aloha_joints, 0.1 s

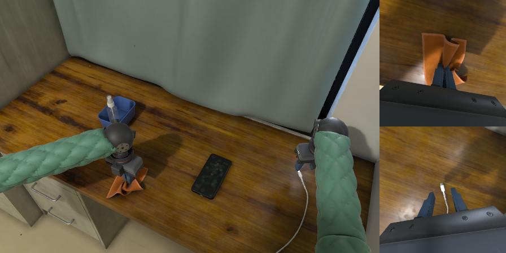R joints 50 16 -37 44 40 -75 -21, 1021 -268 794, 15 9 -98, 53 -85 0, 40. L joints 29 34 -47 90 43 -88 38, 735 241 750, 0 0 -100, 1 -100 0, 4. Torso joints 846. Camera 311 -197 1638, 60 30 -74, 46 -89 1
[0.502, 0.596, -0.814, 1.579, 0.757, -1.541, 0.664, 0.03, 0.873, 0.277, -0.641, 0.774, 0.704, -1.311, -0.359, 0.36, 0.846]

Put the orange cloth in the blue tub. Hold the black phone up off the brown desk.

[0.547, 0.558, -0.827, 1.504, 0.756, -1.532, 0.640, 0.00, 0.874, 0.276, -0.641, 0.773, 0.704, -1.312, -0.359, 0.36, 0.845]
